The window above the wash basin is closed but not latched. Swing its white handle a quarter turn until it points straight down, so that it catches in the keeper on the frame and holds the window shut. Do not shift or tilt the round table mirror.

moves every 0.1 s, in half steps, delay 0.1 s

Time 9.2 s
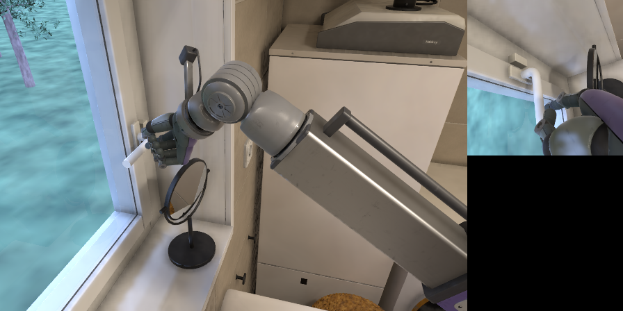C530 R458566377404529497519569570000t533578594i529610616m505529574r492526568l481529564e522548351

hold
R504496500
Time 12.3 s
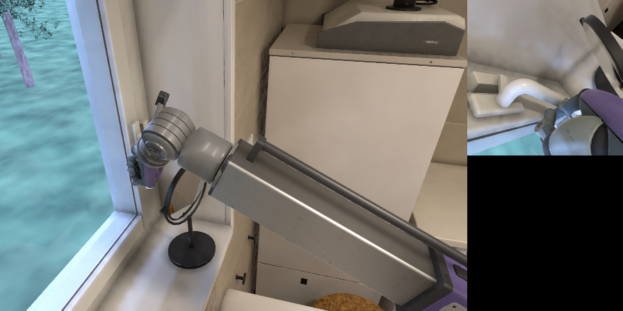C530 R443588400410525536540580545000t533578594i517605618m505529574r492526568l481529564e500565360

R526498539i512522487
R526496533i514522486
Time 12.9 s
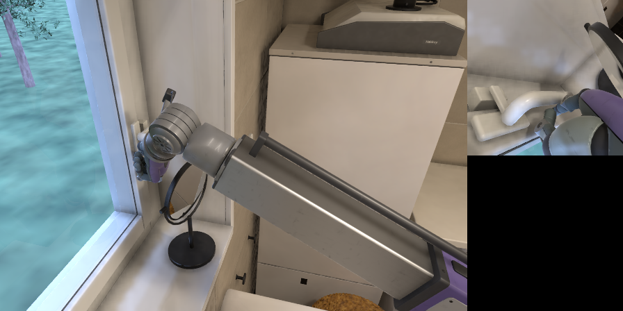C530 R445589405410524536539581544000t533578594i519612615m505529574r492526568l481529564e502566365

Ri521517487
R515492509i522517488
R512488493506496493500i522516488
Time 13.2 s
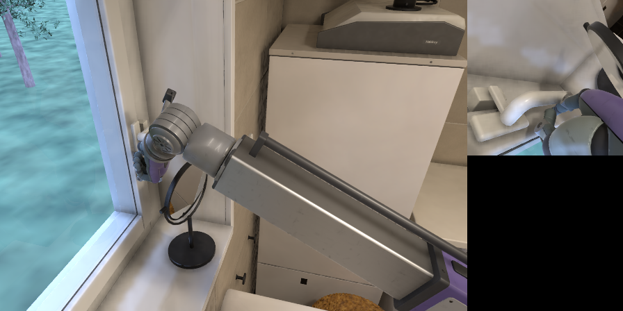C530 R445589405410524536539581543000t533578594i520612615m505529574r492526568l481529564e502566365

R511478474508492493500i522515488
R512468454509490494500i520512489
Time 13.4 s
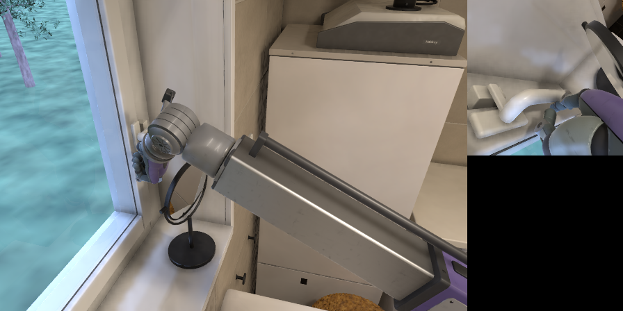C530 R445588403410524536539581543000t533578594i524616613m505529574r492526568l481529564e502565364

R521456440509490494500i519509491
R532444435509490494500i514505494
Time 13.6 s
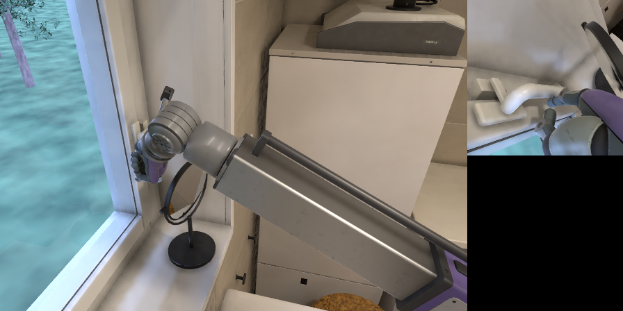C530 R445586400409524533538580546000t533578594i533619610m505529574r492526568l481529564e502563361

R540438434507488495500i502496502
R549438435505488496500i487489509
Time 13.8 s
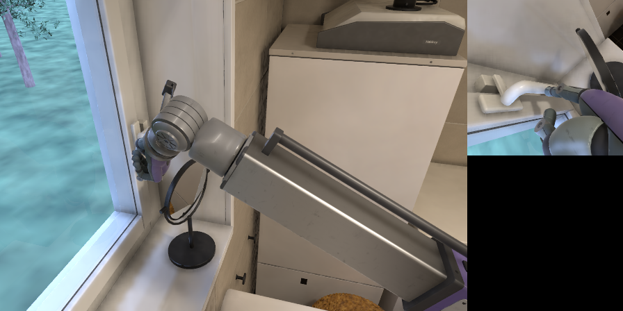C530 R448580394408525531538579549000t533578594i546625604m505529574r492526568l481529564e505559355

R561440443503488497500i484488510
R574444449504490499500i488491507
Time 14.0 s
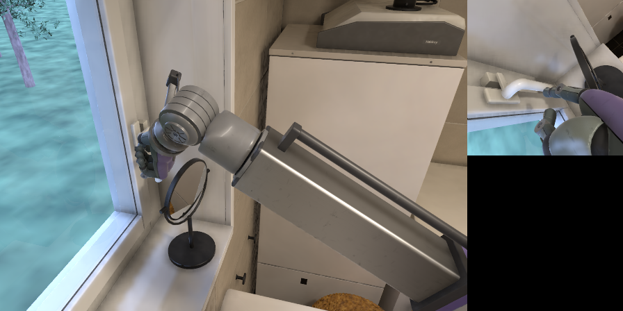C530 R453575387407526527537577552000t533578594i542620608m505529574r492526568l481529564e510554350

R582452456504490499500i494495503
R588456462504492499500i497497502
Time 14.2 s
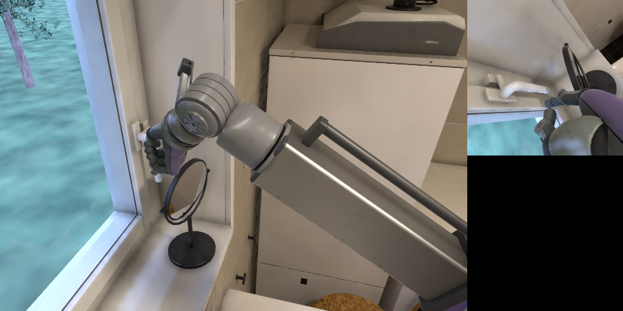C530 R459569381407526524536576554000t533578594i531613614m505529574r492526568l481529564e517550346

R593462463502492499500
R592470461502494499500
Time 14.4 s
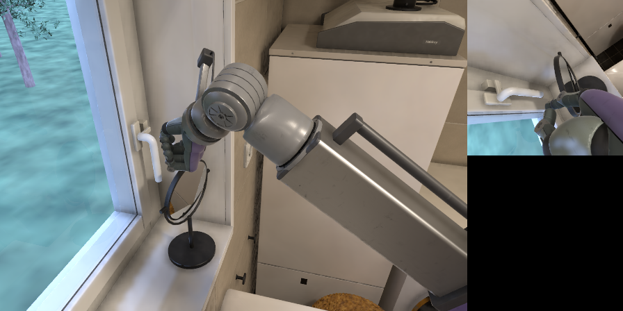C530 R468565376406527522534575556000t533578594i529611615m505529574r492526568l481529564e526547343

R585478464502494499500
R572484471
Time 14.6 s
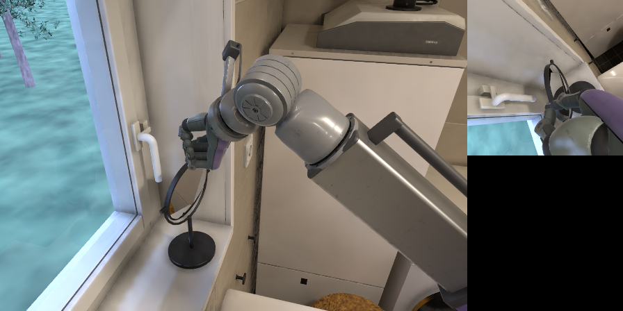C530 R477562372406527520533575557000t533578594i529610616m505529574r492526568l481529564e535545340

R552488479500496500500
hold
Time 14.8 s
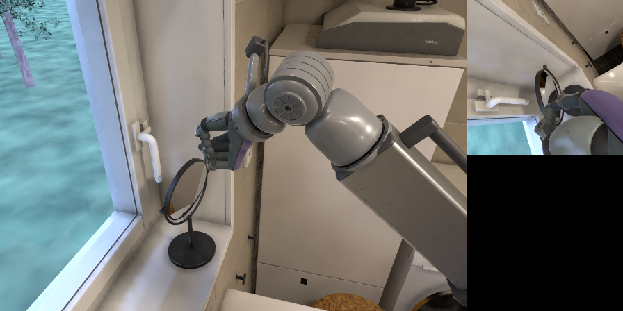C530 R484560369405527518532575558000t533578594i529610616m505529574r492526568l481529564e542544337

R508498499
hold
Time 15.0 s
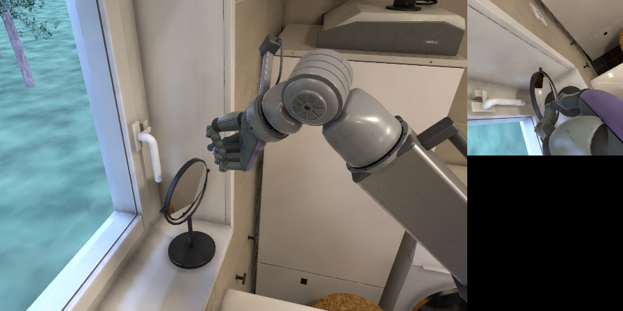C530 R487559367405527517532575559000t533578594i529610616m505529574r492526568l481529564e545544336

hold
hold
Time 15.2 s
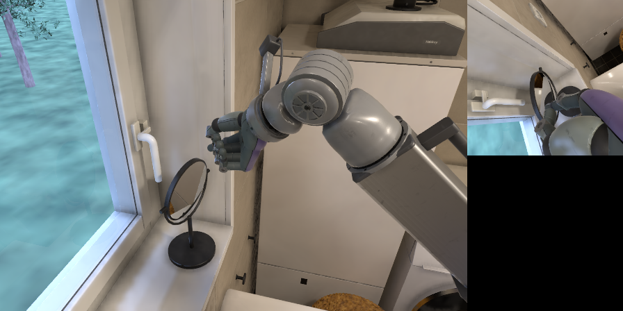C530 R487560368405527517532575559000t533578594i529610616m505529574r492526568l481529564e545544336

hold
hold
R503500501
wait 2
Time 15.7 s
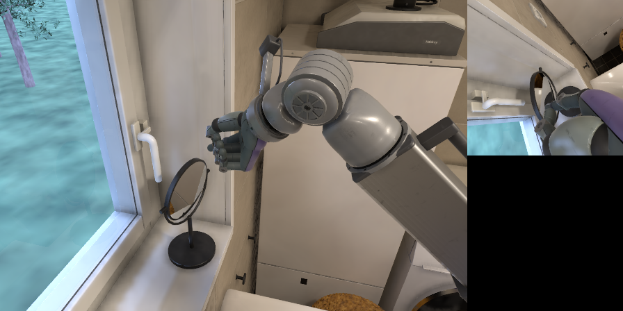C530 R487560368405527517532575559000t533578594i529610616m505529574r492526568l481529564e545544336

R503498501
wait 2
Rt500493507i499499500m500501505r500500501l501500500
Rt496470523i497497502m500508523r499500514l501501505
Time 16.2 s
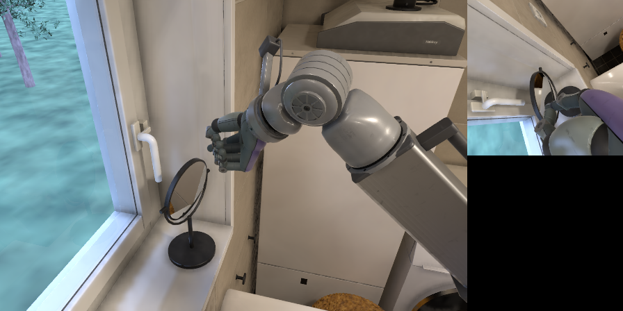C530 R487560368405527517532575559000t533578594i529610616m505529574r492526568l481529564e545544336

Rt491442530i494495503m499536544r497517541l498511526
Rt487433522i494495502m499566543r495557552l493538540
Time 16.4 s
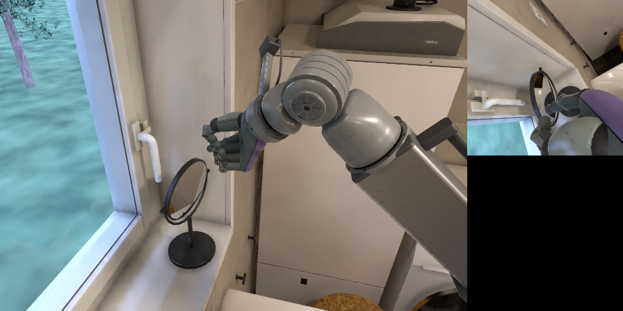C530 R487560368405527517532575559000t532563608i527609617m505532587r492526576l481529567e545544336

Rt486438508i496496502r496571538l489563531
Rt489460499i498498501m499544508r497558514l492562510
